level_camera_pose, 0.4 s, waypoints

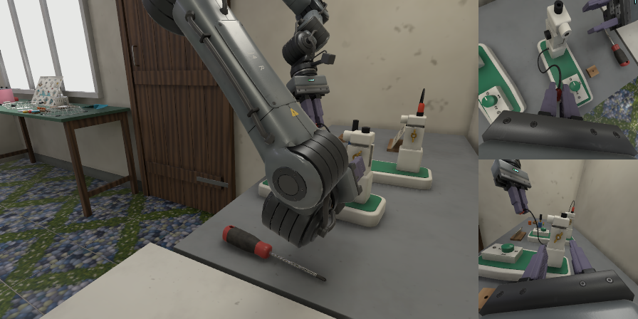R 195 188 496, 61 -1 79, 74 -36 -57, 44. L 191 146 705, 15 88 -46, -95 0 -31, 13. Base. Camera 1127, -1 32 95, 100 2 0
R549547374561499579574464443044 L548536426515588454405500469013 B500500500

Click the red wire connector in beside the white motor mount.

L554523411513556418401501484000
